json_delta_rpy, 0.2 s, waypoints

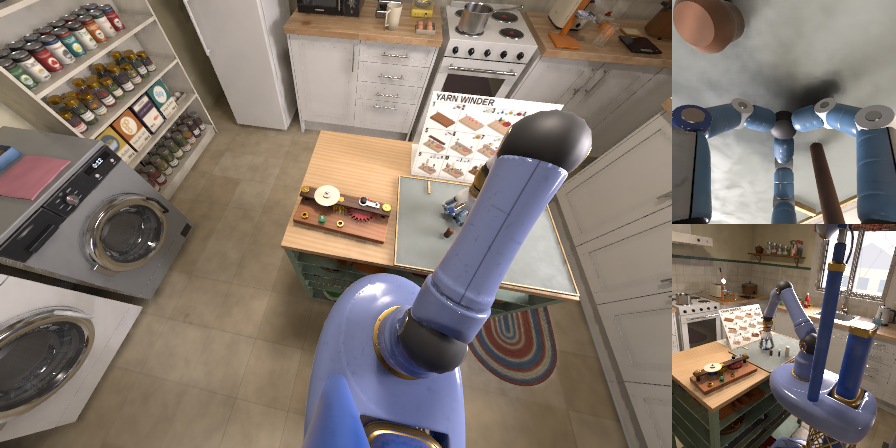R 501 -191 16, 0 0 -100, 99 17 0, 16, tips 0 -16 131, 14 8 131, -13 8 132. Base. Camera 6 162 712, 49 9 -87, 18 -98 0

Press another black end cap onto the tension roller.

{"arm": {"position": {"x": -2.1, "y": 6.7, "z": 35.7}, "grip": 0.01, "thumb": {"thumb_x": 0.0, "thumb_y": 15.8, "thumb_z": -11.2}, "index": {"index_x": -20.7, "index_y": -12.3, "index_z": -17.9}, "middle": {"middle_x": 21.1, "middle_y": -12.2, "middle_z": -18.1}}, "base": {"forward": 0.0, "left": 0.1, "turn_left": 0.0}}
